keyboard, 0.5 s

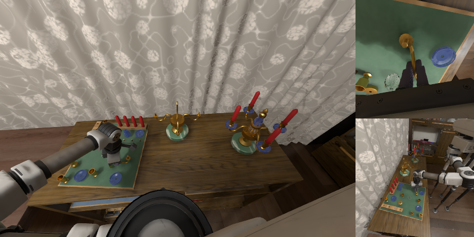R -305 617 284, -20 98 -7, 34 0 -94, 8. Base. Camera 1445, 0 73 69, 100 0 0

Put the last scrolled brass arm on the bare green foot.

> a1 r28 w40 i1 q7 x8
